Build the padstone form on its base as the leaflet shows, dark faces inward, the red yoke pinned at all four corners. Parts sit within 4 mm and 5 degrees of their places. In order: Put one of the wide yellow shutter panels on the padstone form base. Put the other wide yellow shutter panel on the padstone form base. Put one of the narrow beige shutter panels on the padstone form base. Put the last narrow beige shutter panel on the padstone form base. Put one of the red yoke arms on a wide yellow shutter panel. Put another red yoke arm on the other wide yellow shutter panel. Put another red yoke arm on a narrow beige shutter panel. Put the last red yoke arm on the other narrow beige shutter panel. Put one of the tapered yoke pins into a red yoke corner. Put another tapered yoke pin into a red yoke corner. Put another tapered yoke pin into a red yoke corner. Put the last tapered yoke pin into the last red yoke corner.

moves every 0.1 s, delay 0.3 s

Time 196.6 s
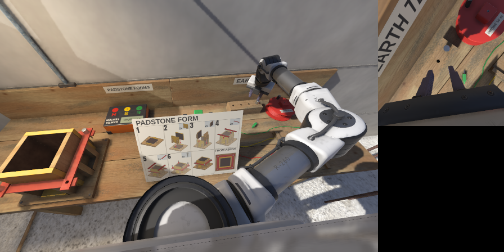C553 R595631397518595526582500443036e578564292

hold
hold
hold
hold
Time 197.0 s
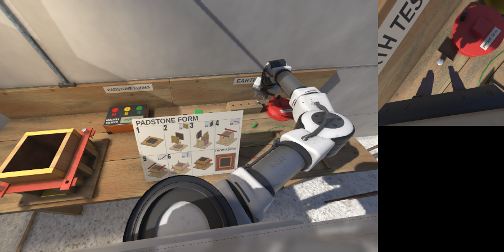C553 R603634399521593529583499444036e577567293

R500504502
R502510504
R503517506
R504521508
R504523508
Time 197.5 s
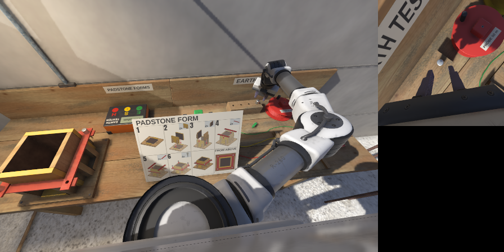C553 R603635400521593529583499444036e577567294

R504522508
R504516506
R502511504
hold
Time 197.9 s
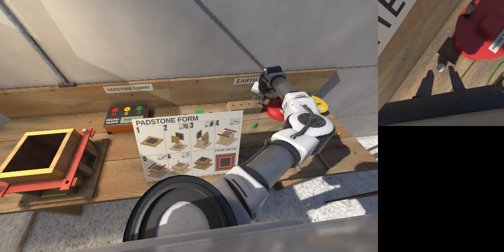C553 R605644403521593529583499444036e575573297

R500502501
R501500500
hold
R500500500500500500464
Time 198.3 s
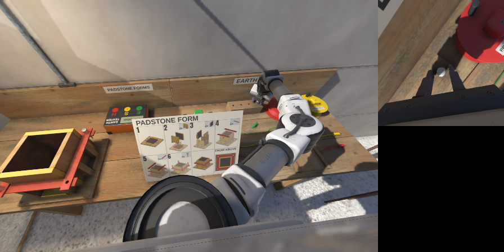C553 R605648404521593529583499444036e574576300

hold
hold
hold
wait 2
R500499500
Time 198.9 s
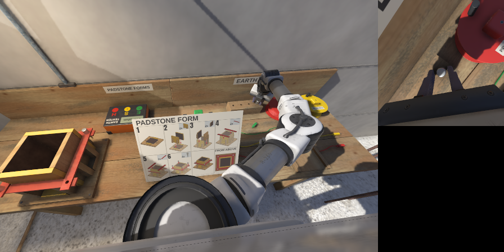C553 R606648404521593529583499444025e573576300

R500492500
R500483500
R500472500
R499464500
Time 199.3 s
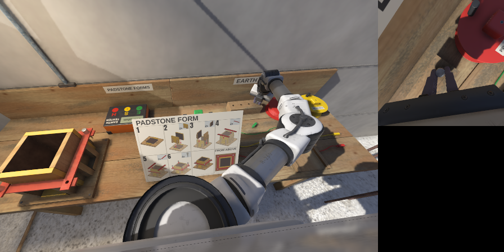C553 R606648404521593529583499444019e573576300

R496454499
R492448497500499500500
R483444492500498500500
R472443487500495501500
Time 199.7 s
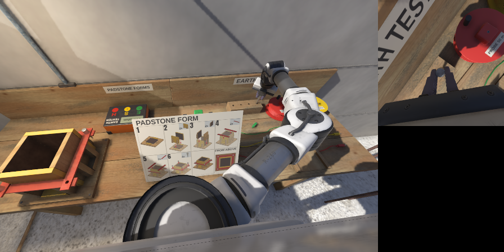C553 R605635404521593529583499444019e574571299

R460450481500491501500
R450460476500487500500
R443472472500485500500
R440479470499485501500
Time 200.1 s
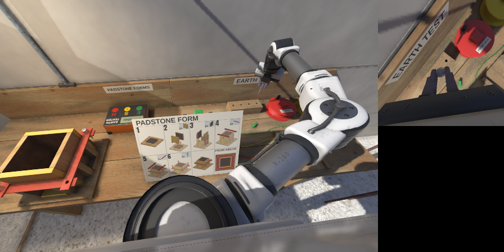C553 R595610399519593531587499450019e576555291

R439484469499485501500e506486473
R437485469499485501500e508499478
R437485469500486501500e507502482
R438485469500486501500e504498486
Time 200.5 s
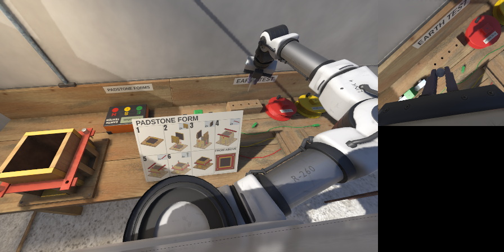C553 R571600387512593534595499469019e579545278

R438485468499486500500e504503492
R437485468499485501500e503507498
R437485469499485501500e500502501
R438484469500486501500
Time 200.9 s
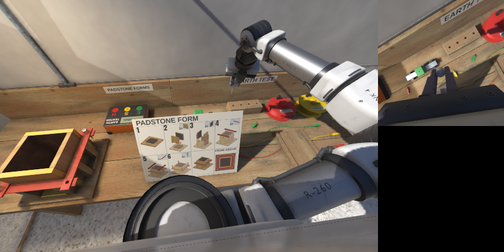C553 R549595376506593536599499486019e581545272

R437484468500486501500
R437485468500486501500e495498514
R437485469499485501500e494505524
R437485469499486501500e490499526
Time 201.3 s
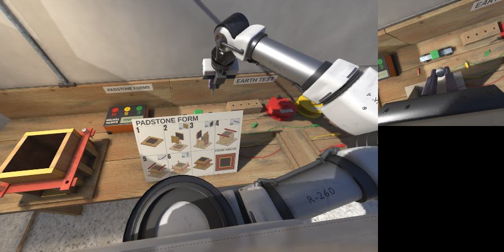C553 R523588363499593536600499506019e581545271

R437485468500486500500e485491526
R436485467500487500500e482497536
R437488466500487501500e478498540
R437491467499487501500e474500545
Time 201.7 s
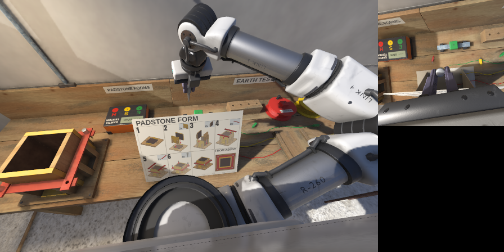C553 R498582350492593535597499525019e578544279

R438493465499486501500e467498546
R437495464500486501500e460501549
R439498464500485500500e454499547
R439501464500485500500e447501547
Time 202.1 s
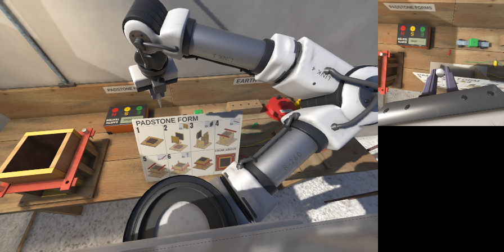C553 R472577336485593533590499543019e569541294

R440504463499485501500e442502543
R440508462500485501500e440499536
R442512462500484501500e435506534
R443515461500484500500e433505528
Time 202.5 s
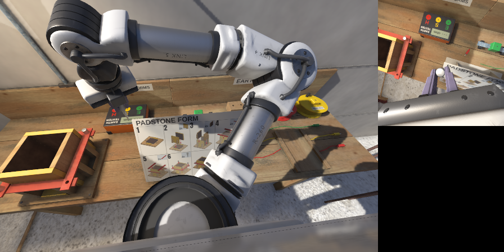C553 R447577321479593529580499561019e550541314

R444519461500484500500e432507522
R446522461500485500500e430513518
R447526462500486501500e432515512
R449529464500487501500e437510504
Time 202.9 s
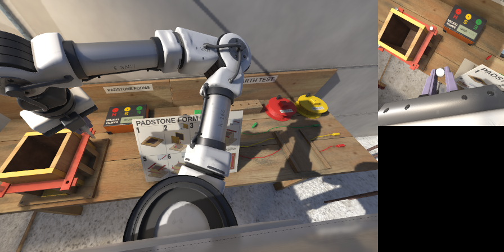C553 R423582305473593524564499577019e523542328

R454535468500487501500
R462540473500488501500
R474541482
R484537490500497500500
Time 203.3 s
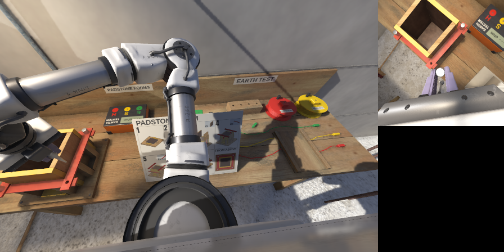C553 R402593289469593518547499588019e495546333

R493528496
R497519499
R500510501
hold
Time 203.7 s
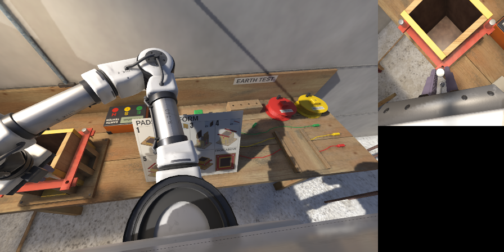C553 R392610282467593515539499592019e479553333

hold
hold
R500507500
R499516501500500501500
R499525500
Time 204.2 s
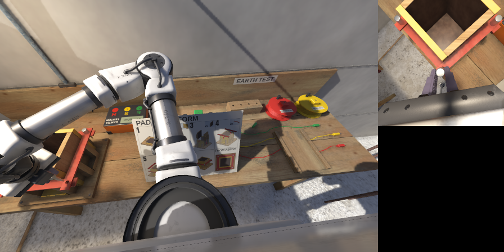C553 R392613282467593515539499592019e479554333

R499529500
R499527500
R500521500
R499515500
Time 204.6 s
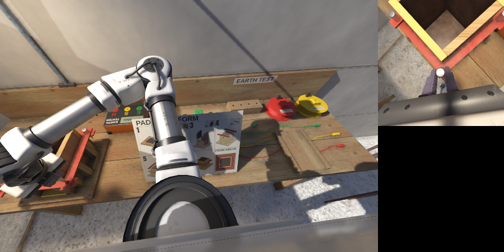C553 R391620282466593515539500592019e479557333

R499511500
R499506500
hold
hold
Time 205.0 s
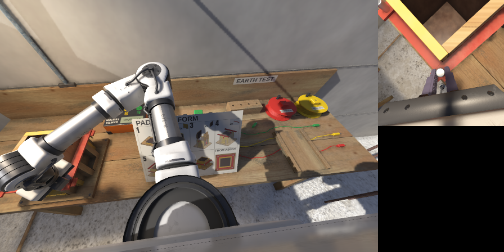C553 R391628282467593515539499592019e477561334

R499502500500500500540
R499502500500500500540
R499502500500500500540
R499502500499500500540
R499502500500500500540
R500500501500500500540
R501500500500500500528
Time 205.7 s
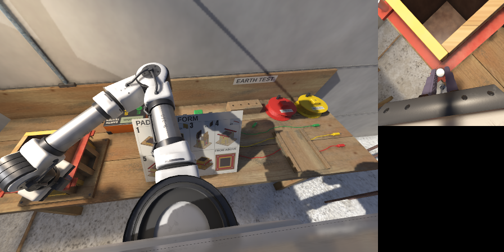C553 R391629282466593515539500592023e477562334

hold
R500500500
hold
hold
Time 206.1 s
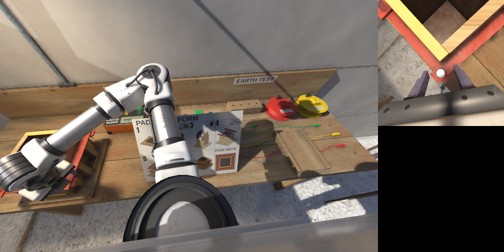C553 R391630282466593514539500592064e477562334

hold
R500496500
R500489500
R499478501
R499468502
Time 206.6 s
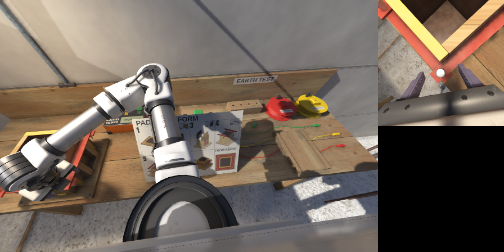C553 R391629282466593514539500592080e477562334

R497457504
R494448507
R489442511501500501500
R483440517502500503500e503480495
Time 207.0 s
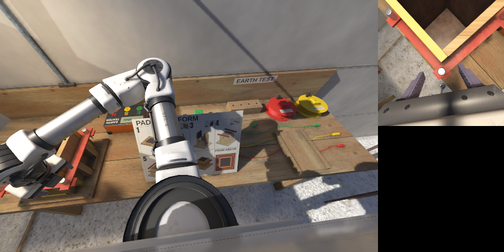C553 R391619282466593514539500592080e478558334

R478443523502499505500
R475449527502499505500
R475457527502500505500
R478465523502500504500
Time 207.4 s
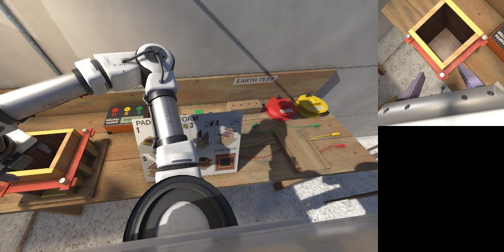C553 R385595288464592516539499592080e480549332

R484474517502500504500
R489483512502500504500
R494491507
R497496503
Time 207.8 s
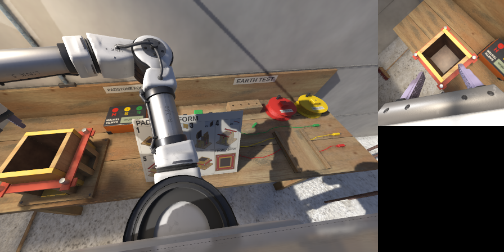C553 R376578298458589518539499592080e479544330

hold
hold
hold
hold
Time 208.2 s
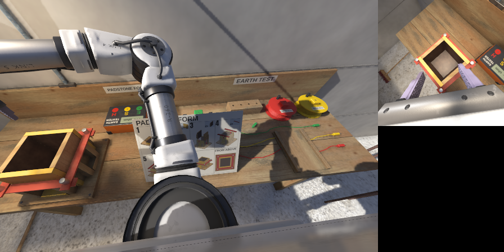C553 R374575301456587519539499592080e479543329

hold
hold
hold
hold
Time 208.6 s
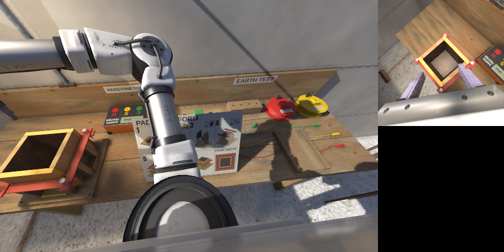C553 R374575301456587519539499592080e479542329

hold
hold
hold
hold
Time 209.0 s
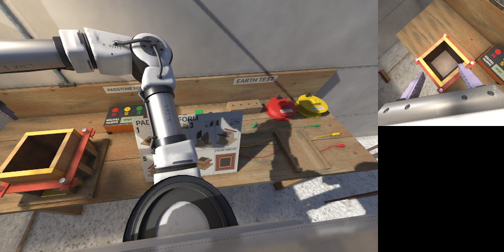C553 R374575301456587519539499592080e479542329

done
